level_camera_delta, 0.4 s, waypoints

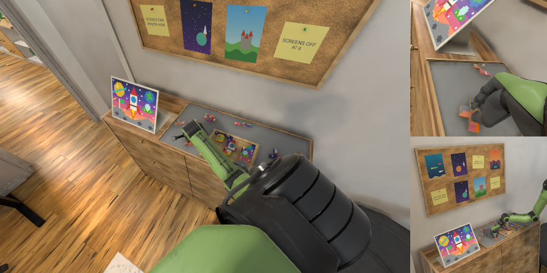R -96 676 504, -2 100 -2, -23 1 97, 4, tips 15 37 125, 23 56 125, 6 57 126, -10 40 63. Base. Head -40 52. Camera 709, 0 79 62, 100 0 0

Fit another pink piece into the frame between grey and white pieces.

R500470500500500500496t500504499i500498499m500497499r500500500 B500500500 E501500
